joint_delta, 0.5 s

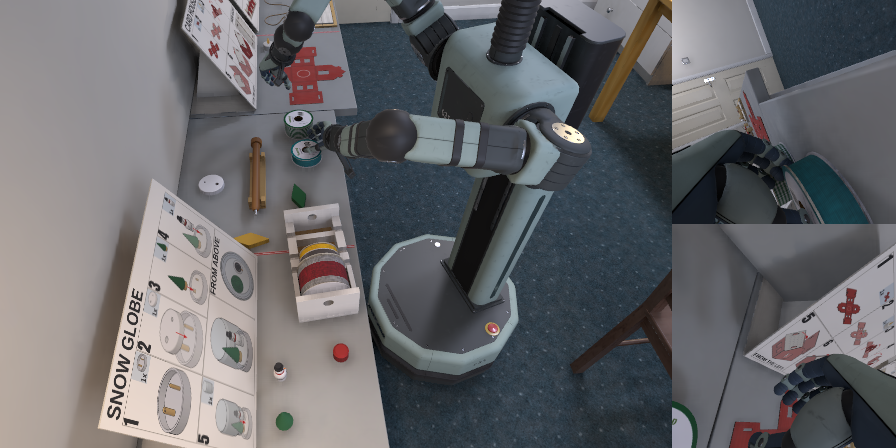R joints 149 28 11 117 65 -5 13, 410 -422 118, -32 -16 -93, 60 -80 -7, 39, tips 12 13 105, 18 65 106, 3 65 105, -10 65 102. L joints 105 -13 50 98 -8 18 -135, 380 -258 26, 64 -49 -60, 64 77 6, 39, tips 12 -13 105, 18 -65 106, 3 -65 105, -10 -66 102. Torso joints 651. Base. Camera 653 647 839, -23 -59 -77, -93 36 0

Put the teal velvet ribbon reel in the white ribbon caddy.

Rt500500500i500500500m500499500r500500500 L504498501499506498505486t500494500i500508500m500507500r500507500 B500500500
